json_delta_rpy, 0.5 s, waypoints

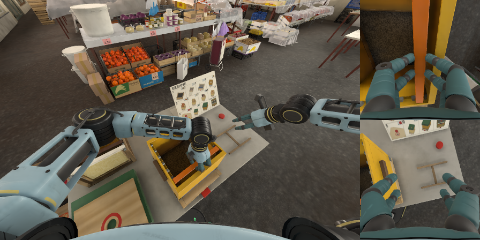R 491 -312 1077, 48 18 -86, 34 -94 0, 84, tips 19 -50 131, 19 50 131, -19 50 131, -19 -50 131. L 328 -81 988, -9 -6 -99, -80 -58 11, 16, tips 19 16 129, 19 -16 130, -19 -16 130, -19 16 130. Base. Head 0 50. Camera 131 -2 1519, 64 0 -77, 0 -100 0

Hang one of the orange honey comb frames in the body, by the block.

{"right": {"position": {"x": -0.2, "y": 0.1, "z": 0.1}, "thumb": {"thumb_x": 0.0, "thumb_y": -0.2, "thumb_z": 0.0}, "index": {"index_x": 0.0, "index_y": 0.3, "index_z": 0.0}, "middle": {"middle_x": 0.0, "middle_y": 0.6, "middle_z": -0.7}, "ring": {"ring_x": 0.0, "ring_y": -0.7, "ring_z": -0.2}}, "left": {"position": {"x": 3.2, "y": 1.7, "z": -4.5}, "rotation": {"roll": -10.1, "pitch": 13.7, "yaw": -0.8}, "grip": 0.23, "thumb": {"thumb_x": 0.1, "thumb_y": 4.3, "thumb_z": 0.1}, "index": {"index_x": 0.0, "index_y": -5.2, "index_z": 0.2}, "middle": {"middle_x": 0.0, "middle_y": -5.2, "middle_z": 0.2}, "ring": {"ring_x": 0.0, "ring_y": 5.5, "ring_z": 0.2}}, "base": {"forward": 0.1, "left": -0.1, "turn_left": 0.0}}
